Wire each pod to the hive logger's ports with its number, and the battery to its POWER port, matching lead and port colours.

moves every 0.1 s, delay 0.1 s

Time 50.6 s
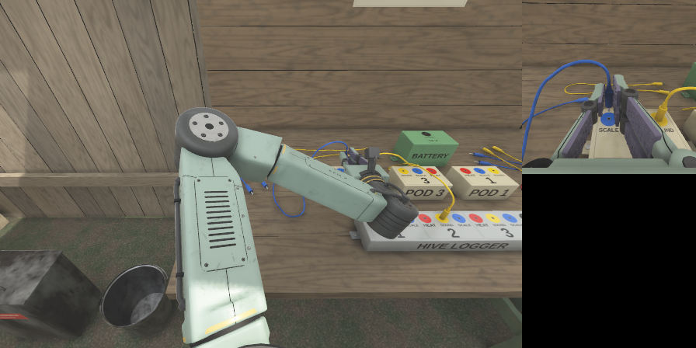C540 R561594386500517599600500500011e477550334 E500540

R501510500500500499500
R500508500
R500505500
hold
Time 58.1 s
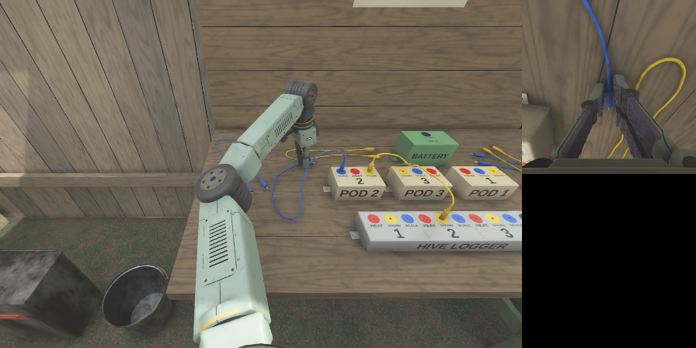C540 R538619415517598505474500597011e481583339 E500540

hold
hold
R500487500
R501472500
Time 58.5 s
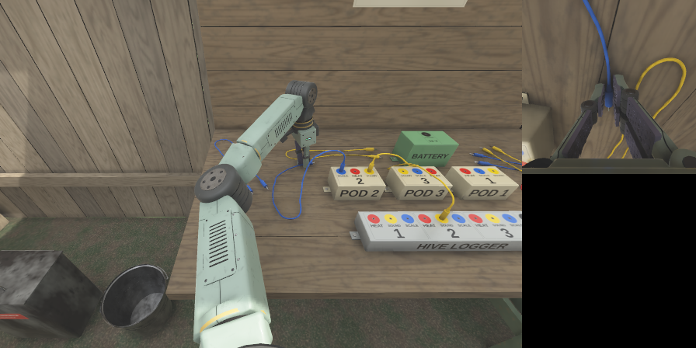C540 R538619415517598505474500597011e481583339 E500540

R504454498502502500500
R507443494504505500500e506474500
R510438491510512499500
R514442487515519499500
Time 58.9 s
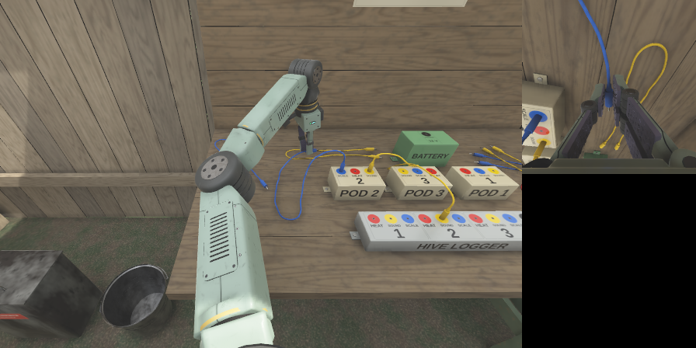C540 R540601414517598507477497597011e483573339 E500540

R517447483518522500500
R521453479519523500500
R523461477519522502500
R525465474519522503500
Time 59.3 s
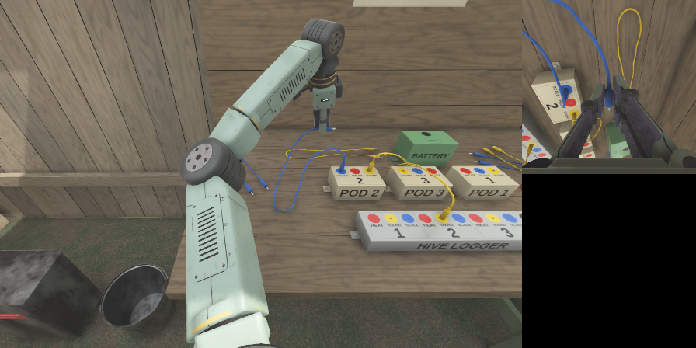C540 R547578407522594526507472596011e477566337 E500540

R528469471519521504500
R529474470519520505500
R531479467520520507500e500494499
R532483465520518508500
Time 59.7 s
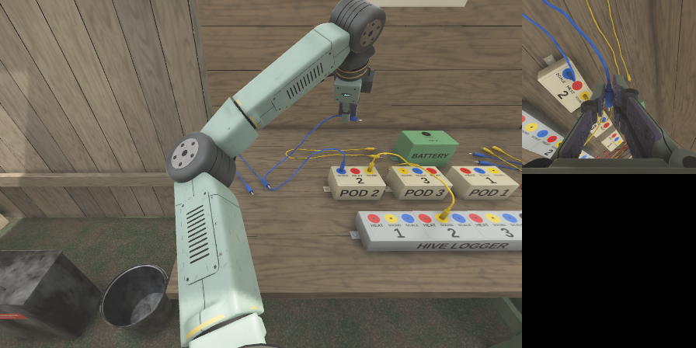C540 R559564395527585545538448577011e473561335 E500540

R535487462520518509500
R535491461520517510500
R535496460521517511500
R534500460521516512500
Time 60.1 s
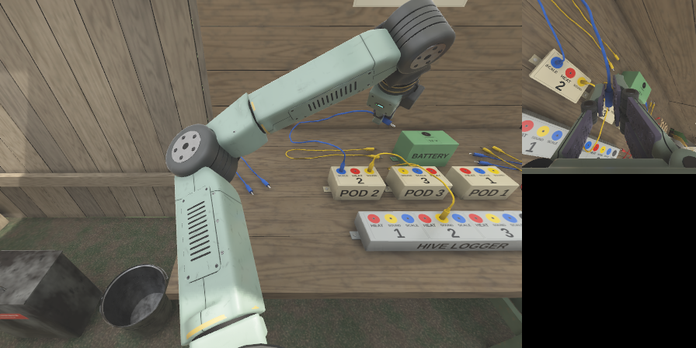C540 R573558379530573561562436545011e475557335 E500540

R535504459521515513500
R535507460521513513500
R536512459521512514500
R535515460521511515500
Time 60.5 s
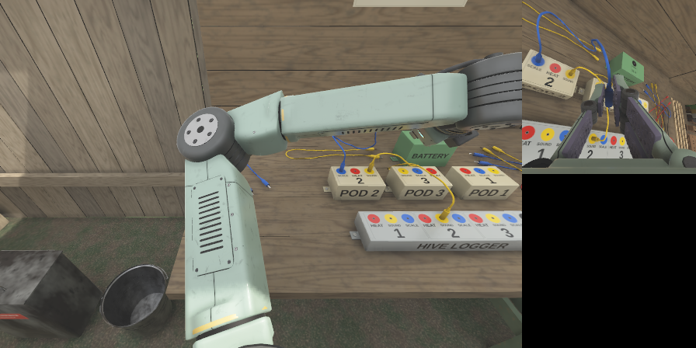C540 R588560361533557575581441509011e483549334 E500540

R534520461522510516500e544480496
R532523465521509517500e551496500
R532528468521508518500e556499498
R532532472522506518500
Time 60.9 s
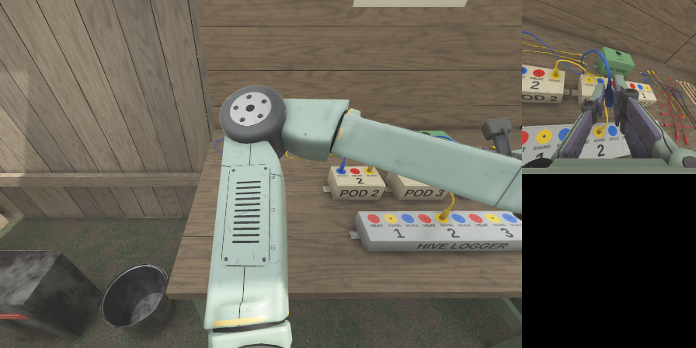C540 R603568345534538586591464480011e502542333 E500540

R529535479521505517500
R527539486518504515500
R525541499510502510500e540512492
R521537512e524512496
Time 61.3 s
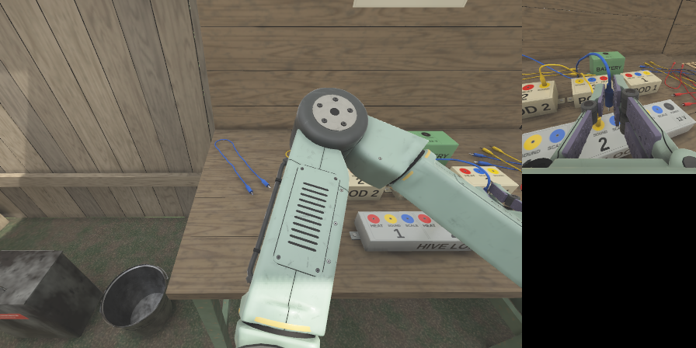C540 R616583336533519592594496467011e527542329 E500540

R515526520e510510500
R510516522
R505507514
hold
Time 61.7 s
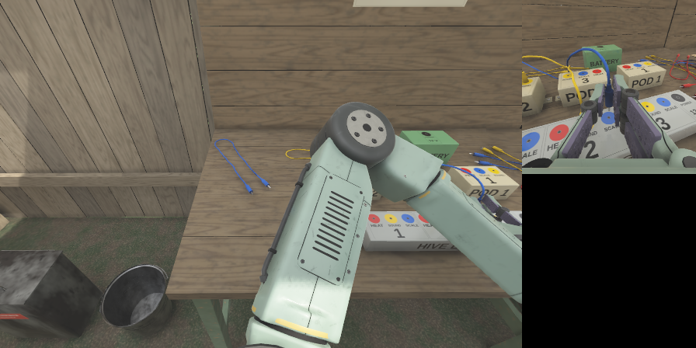C540 R623595342533518593594500467011e533546328 E500540

hold
hold
hold
R500506501
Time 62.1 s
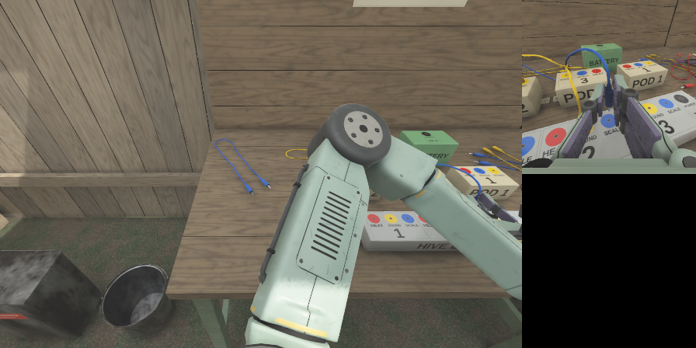C540 R624595344533518593594500466011e533546329 E500540

R500513501501500499500
R500515500
R500513500
R500510500
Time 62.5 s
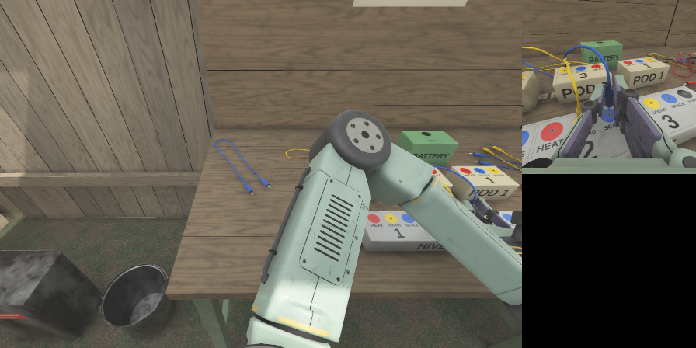C540 R623600344533517593594500466011e534549329 E500540

R500507500499500500500
R500504500
hold
hold
